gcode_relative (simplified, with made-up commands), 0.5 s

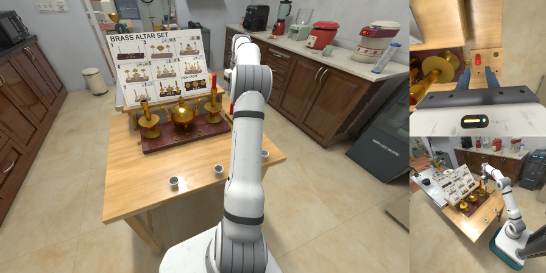R 634 -316 153, 0 1 -100, -4 -100 -1, 35. Base. Head -23 43. Camera 0 117 550, 67 -29 -68, -39 -92 0

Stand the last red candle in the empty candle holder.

G91 G1 X-0.1 Y-0.8 Z-15.6
